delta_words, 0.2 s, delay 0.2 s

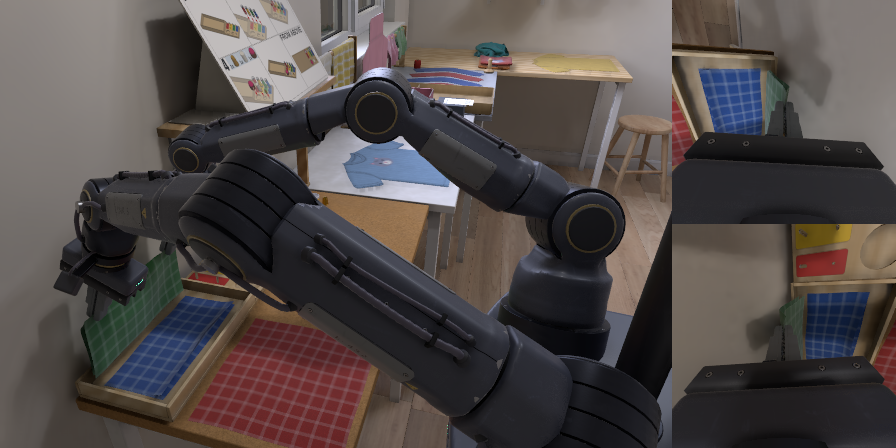R -324 497 791, -40 91 12, 87 42 -27, 2. L -381 498 607, -40 91 13, -87 -42 26, 2. Base. Camera 1405, -1 50 87, 100 1 0

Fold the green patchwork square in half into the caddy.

R right 6 down 23 near 1 tipaway 0 close 1 L right 6 down 22 near 2 tipaway 0 close 2 B500500500
